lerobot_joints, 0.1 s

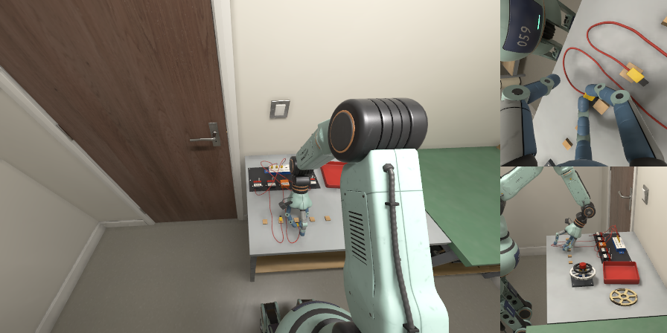R joints 1 37 108 0 60 0, 324 -8 24, -54 0 -84, 84 -1 -54, 33, tips 0 -48 147, 11 5 146, -11 6 146. Torso joints 287. Base. Camera 51 205 688, 67 -4 -74, -6 -100 0
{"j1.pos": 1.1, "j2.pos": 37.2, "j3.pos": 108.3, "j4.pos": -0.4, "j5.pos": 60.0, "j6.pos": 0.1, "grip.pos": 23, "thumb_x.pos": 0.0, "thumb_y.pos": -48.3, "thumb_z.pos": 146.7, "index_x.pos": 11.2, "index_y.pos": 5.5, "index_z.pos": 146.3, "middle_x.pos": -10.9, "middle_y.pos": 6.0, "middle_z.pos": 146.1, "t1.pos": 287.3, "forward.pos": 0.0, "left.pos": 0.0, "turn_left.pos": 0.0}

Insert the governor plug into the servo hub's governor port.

{"j1.pos": 1.2, "j2.pos": 33.7, "j3.pos": 112.7, "j4.pos": -0.2, "j5.pos": 53.3, "j6.pos": -0.2, "grip.pos": 13, "thumb_x.pos": 0.0, "thumb_y.pos": -48.4, "thumb_z.pos": 146.7, "index_x.pos": 1.2, "index_y.pos": 4.8, "index_z.pos": 142.2, "middle_x.pos": -0.9, "middle_y.pos": 5.2, "middle_z.pos": 141.5, "t1.pos": 287.4, "forward.pos": 0.1, "left.pos": 0.0, "turn_left.pos": 0.0}
